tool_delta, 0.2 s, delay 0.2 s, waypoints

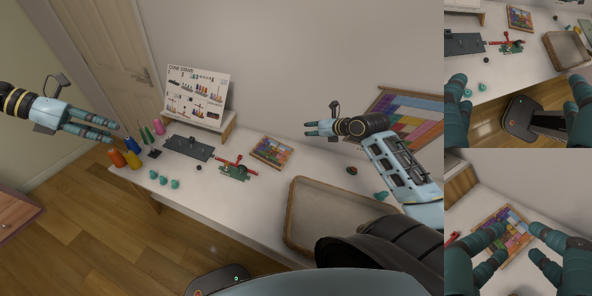R 384 406 495, -11 66 74, 99 0 15, 24, tips 19 -20 131, 19 20 131, -19 21 131, -19 -20 131. L -310 263 314, 70 68 24, 63 -41 -66, 112, tips 19 66 131, 19 -66 131, -19 -66 131, -19 66 131. Base. Camera 697, 0 73 68, 100 0 0

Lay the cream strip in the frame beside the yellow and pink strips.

R477516392500496500500t500500500i500500500m500500500r500499500 L500499500500500500500 B500500499
